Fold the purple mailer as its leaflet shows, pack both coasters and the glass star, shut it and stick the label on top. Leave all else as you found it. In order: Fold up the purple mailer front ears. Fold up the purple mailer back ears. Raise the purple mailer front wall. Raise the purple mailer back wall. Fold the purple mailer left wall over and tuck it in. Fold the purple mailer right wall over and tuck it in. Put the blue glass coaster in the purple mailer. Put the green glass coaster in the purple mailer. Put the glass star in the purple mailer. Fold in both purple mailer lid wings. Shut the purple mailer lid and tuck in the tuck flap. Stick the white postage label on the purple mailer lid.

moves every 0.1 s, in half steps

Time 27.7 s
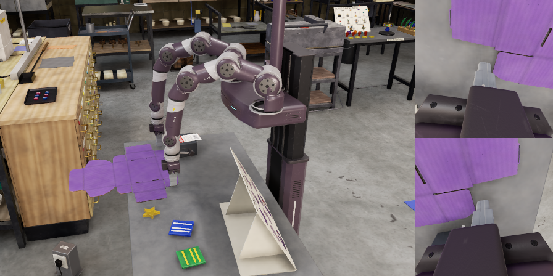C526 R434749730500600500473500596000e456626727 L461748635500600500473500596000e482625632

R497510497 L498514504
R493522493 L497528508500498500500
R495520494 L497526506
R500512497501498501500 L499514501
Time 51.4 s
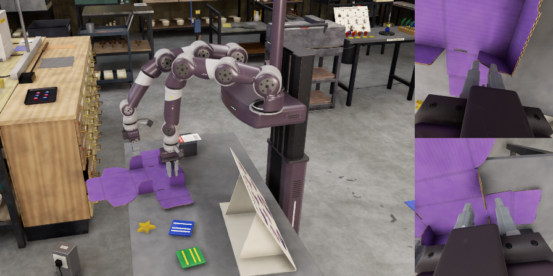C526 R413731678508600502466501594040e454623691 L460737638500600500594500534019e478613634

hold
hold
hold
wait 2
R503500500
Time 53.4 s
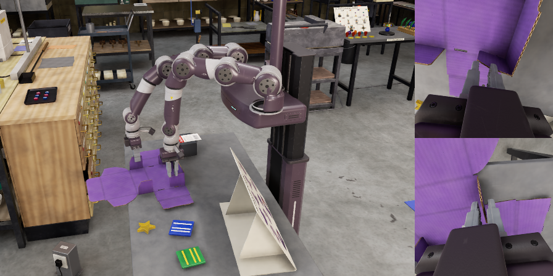C526 R414741678505600501466500594004e454631691 L460737638500600500594500534019e478613634

hold
hold
hold
hold
R501498501500500506500 L507502499
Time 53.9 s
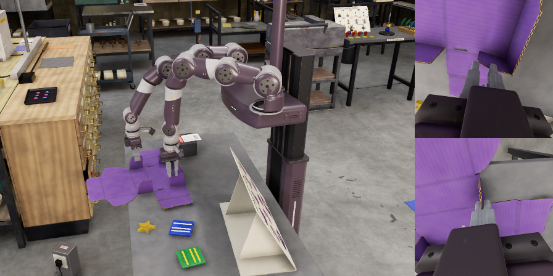C526 R414741678505600501466501594002e454631691 L460737638500600500594500534019e478613634

R507494502497500514500 L507494502
R511492503495500524500 L511484506
R515492505492498529500 L521476508
R520490504490498534500 L532470508
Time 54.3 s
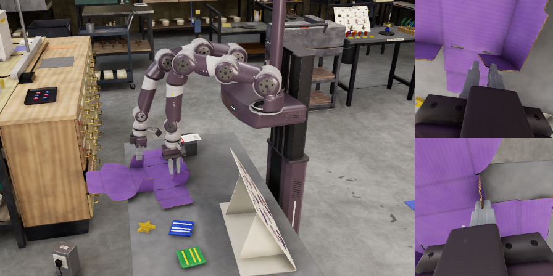C526 R416740679486599496466499594002e455623691 L463733639500600500594500534019e479609636

R521490505490500536500 L537466507500498500500
R520492504487500536500 L520468501
R520494504489500538500 L475480485
R518496502489500538500 L436492472
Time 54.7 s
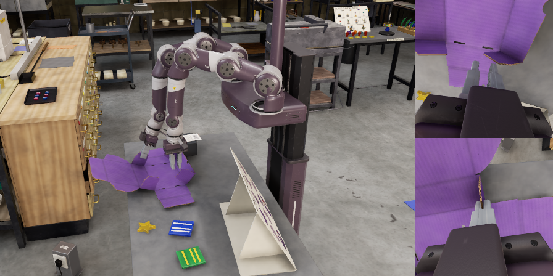C526 R421739680460591488467498594002e457619692 L462728638500600500594500535019e481603635

R517500501490502536500 L422496468
R517502498492504532500 L428496469
R514500498499506528500e504532478 L444496475
R511500498503510524500e508530468 L460496483e498512491
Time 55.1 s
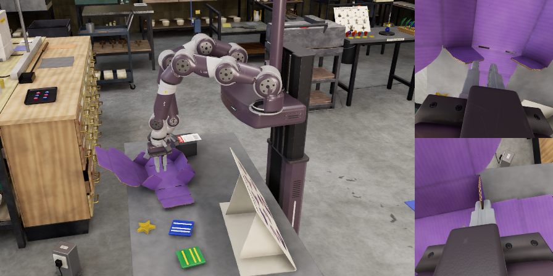C526 R423739680441579487471494596002e459624689 L448728632501600500594499535019e479608629

R509500498505512523500 L464496484
R509500498505510523500 L469496487
R510502499501508521500 L486500494
R510504499498506521500 L496498498
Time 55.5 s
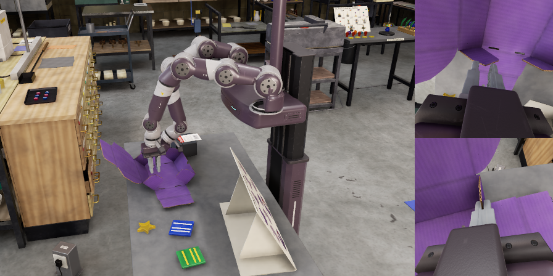C526 R425740680428570493480488597002e462630683 L442727630500600500594499535019e478610627

R510504499498506521500
R508502500498506518500 L503498500
hold
hold
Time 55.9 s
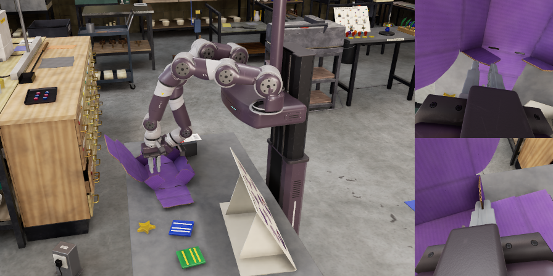C526 R427740680422562495484487598002e465636680 L442727630500600500594500535019e478610627

R501500499500500503500
hold
hold
hold
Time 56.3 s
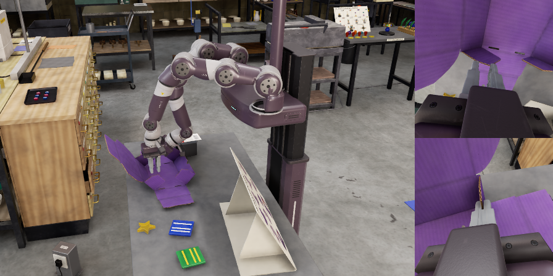C526 R427740680422562496484487598002e466636679 L442727630500600500594500535019e478610627

L497512506
L493526510499498501500
L498528507
R500498500499500501526 L506522503
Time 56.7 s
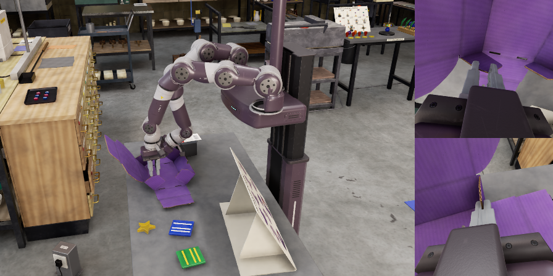C526 R427740680422562495484487598002e466636679 L441732631500600500593500536019e477615628

L510514502
R504494499 L517512504
R514482501 L522514507
R523468501 L526516511
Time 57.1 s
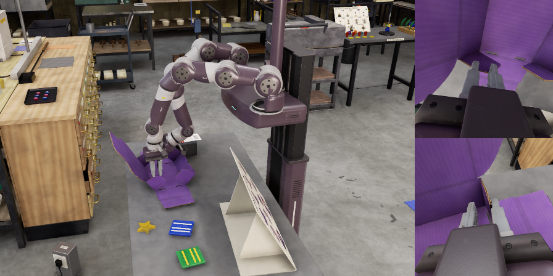C526 R429738680421562495484488598028e466635679 L444734633500600499594500535019e477615629

R531454501 L529514514501500501500
R535446503503498497519 L528512515501500504500
R532458511511486482500 L529512514501500504500
R523474522516472467500 L528512512501500504500
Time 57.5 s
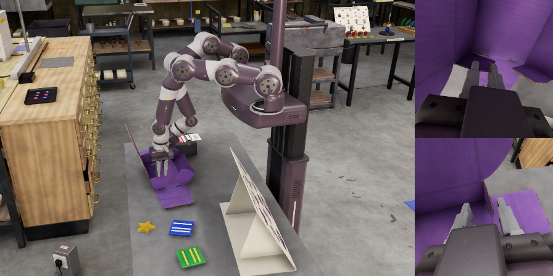C526 R435729681428569493476485596047e466624679 L449735635496600500593504536019e478614632

R519482526516464458500 L524512511501500504500
R516482526515460457500 L519514509501500504500
R519484526520462457500 L520514506
R520488525526466460500 L515514505501500501500
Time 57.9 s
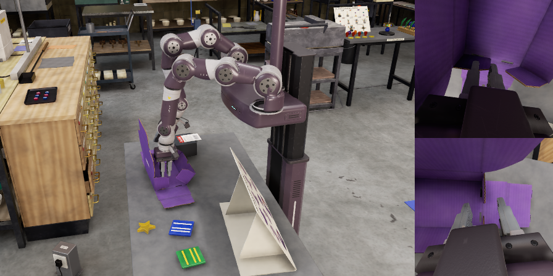C526 R439725687455589487446484582047e461607693 L453737637493600500593506536019e478614633

R519492518528462469500 L511510500
R518496513525456477500
R515500511523450484500
R514500509520448487500
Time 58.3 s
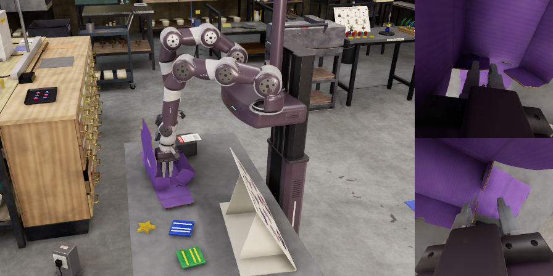C526 R443725690474596493419482556047e461601696 L453738637493600501593507536019e478614634

R515502508518446487500
R515504508513444488500
R517506506513444488500
R517506506515446486500
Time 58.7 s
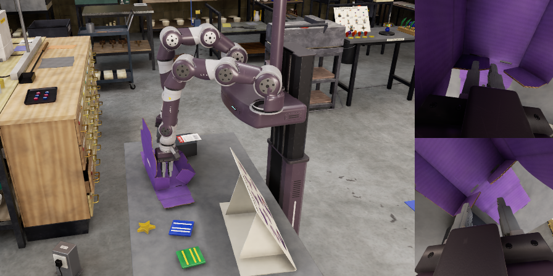C526 R446726692486599495402487515047e460600697 L453738637493600501593507536019e478614634

R518508505513446485500
R515508505512444486500
R517506506508444488500
R515504505505448487500
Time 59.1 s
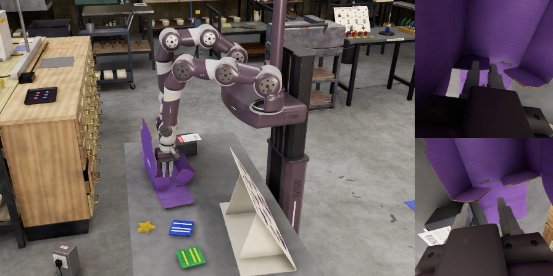C526 R449728694497600499404497473047e460602697 L453738637493600501593507536019e478614634

R511504503503468492500
hold
hold
hold
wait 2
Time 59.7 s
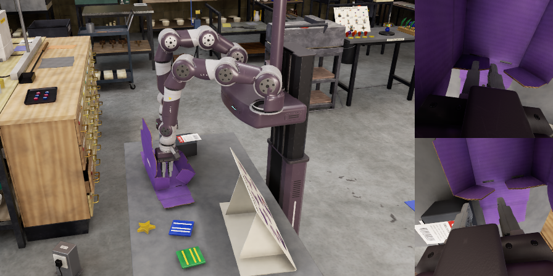C526 R450728694500600500407500464047e458602697 L453738637493600501593507536019e478614634

R500498497
hold
hold
hold
R510510493500502500500
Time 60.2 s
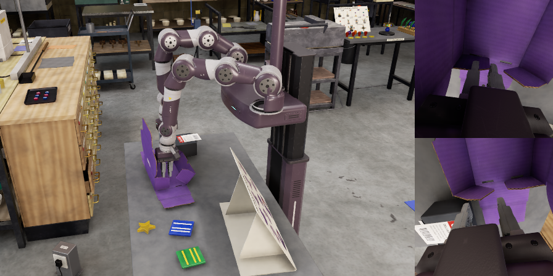C526 R450728694500600500406500465047e458602696 L453738637493600501593507536019e478614634

R518522487500504500500
R515526489
R504522496501502501500
R494514497e508518500 Le497506500
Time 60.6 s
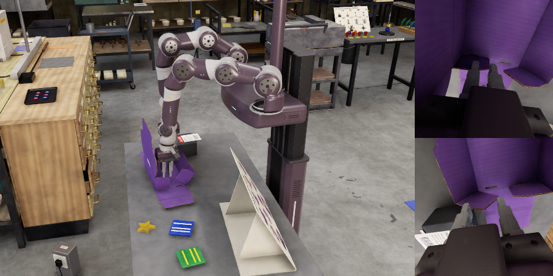C526 R452734692500600500406500467047e459607695 L453738637493600501593507536019e478614634

R486506494e511512500 Le497506500
R479508492e506514500 Le497506500
R475510490e500514500 Le497506500
R474510489
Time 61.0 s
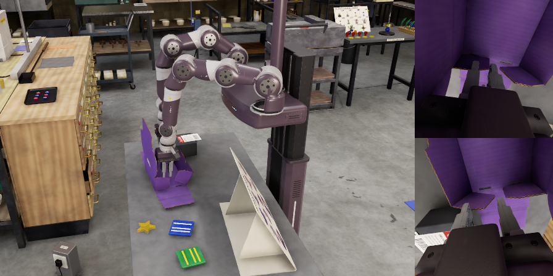C526 R447734690500600500406501467047e460609694 L453738637493600501593507536019e478614634

R474510489
R472512490
R473514492
R478516491
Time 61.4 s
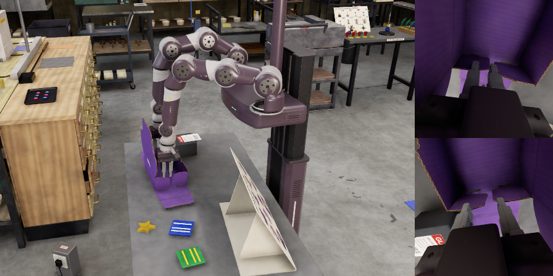C526 R441735688501600500406501467047e459611694 L453738637493600501593507536019e478614634

R482516492
R492514497
R500512500
hold
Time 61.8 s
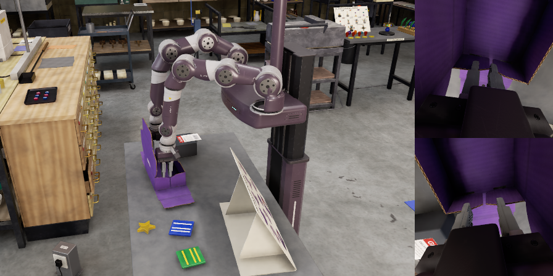C526 R439737687500600500406500467046e458614693 L453738637493600501593507536019e478614634

R503510500
hold
hold
R503512500 L503492500
L503480500
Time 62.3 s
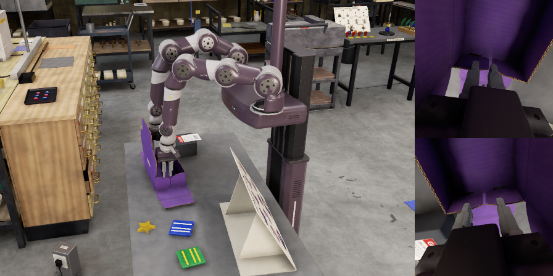C526 R438737687500600500406500467045e458614693 L454736637493600501593506536019e478614634

R504514502 L500464500
L504460496500496500481
L515474472501472499500
L528494447503446497500
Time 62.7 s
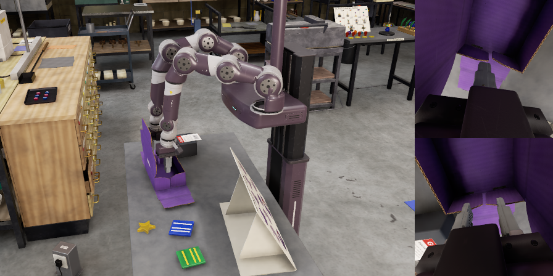C526 R438737687499600500406500467046e458614693 L456730633493600500587506549000e479607632

L534504436503436497500
L538506435503434497500
L534506436503432497500
L528506439503432497500
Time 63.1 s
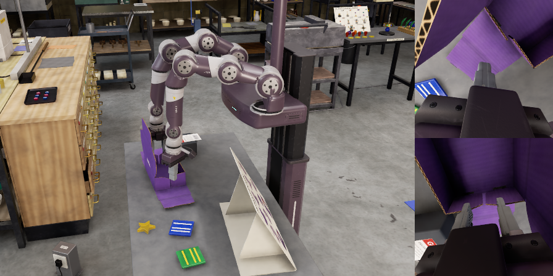C526 R438737687499600500406500467046e458614694 L463732619495600500552503585000e479606621

L524512437502434496500
L520516433502434496500
L514522430502434496500
L507526431500434497500
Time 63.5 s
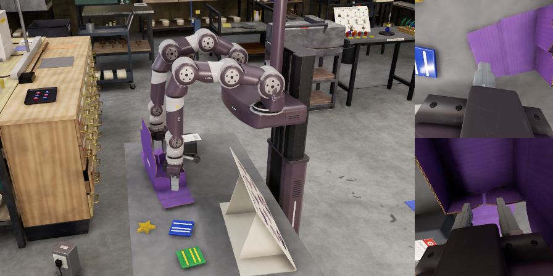C526 R438737687499600500406499467046e458614694 L466736604498600500504500600000e479610608

L504526439500434497500
L502528449500438497500
L500550465499460499500
L499568479500484500500
